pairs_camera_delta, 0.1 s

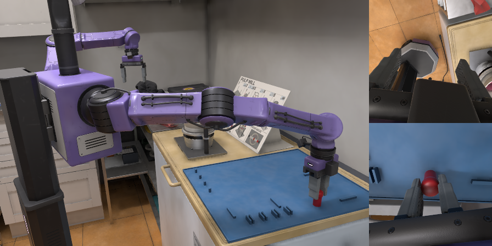R 407 212 928, 5 95 32, 87 -20 46, 28. L -255 -219 1546, 4 95 32, 99 0 -15, 94. Base. Camera 567, -5 -95 -32

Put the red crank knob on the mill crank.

R: position x=-7 y=-43 z=-7 rotation rx=+0.1 ry=+0.0 rz=+0.0 grip=-28 | L: position x=+0 y=+0 z=+0 | base forward=+0 left=+0 turn_left=+0.0
